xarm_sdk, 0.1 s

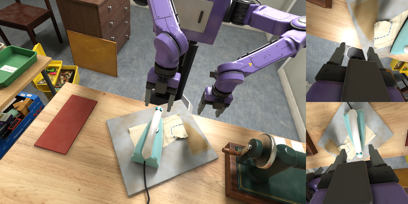R 635 -18 1000, 21 0 -98, 0 -100 0, 66. L 525 185 896, 0 0 -100, 14 -99 0, 66. Camera 1010 14 1464, -63 -9 -77, -25 97 9
right.set_servo_cartesian([635.2, -17.9, 999.6, -179.8, -11.9, -0.3])
right.set_gripper_position(593)
left.set_servo_cartesian([525.1, 185.3, 895.8, -180.0, 0.2, 7.8])
left.set_gripper_position(599)

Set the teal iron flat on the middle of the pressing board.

right.set_servo_cartesian([635.2, -17.6, 999.3, -179.8, -11.9, -0.2])
left.set_servo_cartesian([525.0, 185.4, 896.0, -180.0, 0.1, 7.8])
